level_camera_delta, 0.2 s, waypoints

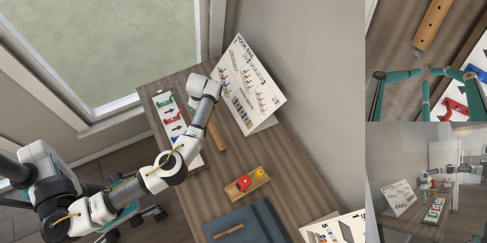R -16 1112 547, 0 100 0, -94 0 -35, 22, tips 0 -17 199, 15 8 199, -15 8 200. Base. Camera 1176, -8 90 42, 100 9 0

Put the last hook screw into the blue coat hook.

R500506499500492500501t500501500i500500500m500500500 B500500500
